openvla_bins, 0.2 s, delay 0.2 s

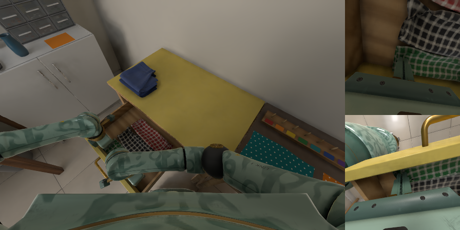R -159 258 568, 0 53 85, -74 -57 35, 3. L -310 144 638, -1 53 85, 75 56 -34, 2. Base. Head 0 58. Camera 1307, 0 -53 -85

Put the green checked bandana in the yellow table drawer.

128 128 128 128 128 128 0 128 128 128 128 128 128 9 128 128 128 128 128
